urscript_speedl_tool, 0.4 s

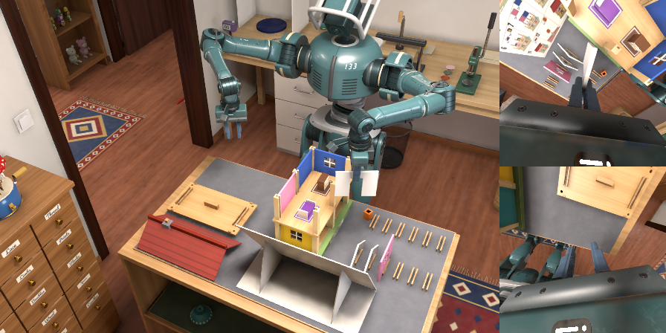R -133 1133 1515, 0 100 0, -100 0 0, 30. L 264 1080 1195, 0 100 0, 7 0 100, 5. Base. Camera 1419, -4 65 76, 100 6 0

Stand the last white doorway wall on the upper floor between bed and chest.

speedl(in_tool([0.000, 0.000, 0.000, 0.00, 0.00, 0.00]), a=5) # right
rq_move(186) # right
speedl(in_tool([0.145, 0.111, -0.045, 0.00, 0.01, 0.70]), a=5) # left
rq_move(255) # left
set_base([0.000, 0.000, 0.000])
